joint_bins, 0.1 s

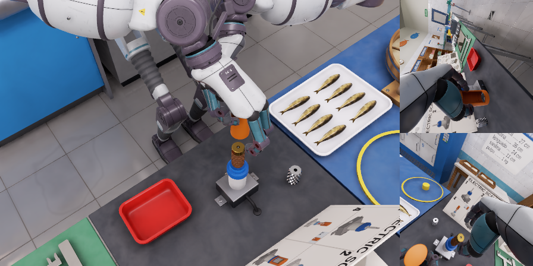R joints 10 133 36 112 99 -51 49, 733 -250 246, 0 0 -100, 100 9 0, 60, tips 22 18 153, 30 98 155, 6 98 155. L joints 123 21 -74 124 49 -77 6, 638 -173 152, 66 8 -75, -13 99 0, 38, tips 22 -32 153, 31 -90 154, 5 -90 154. Torso joints 281. Camera 1086 -565 890, -50 31 -81, 60 80 -6

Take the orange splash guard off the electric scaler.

127 128 128 128 128 128 129 130 128 128 128 128 128 128 128 128 128 123 131 124 133 121 129 130 49 127 128 129 127 128 128 129 128 129 129
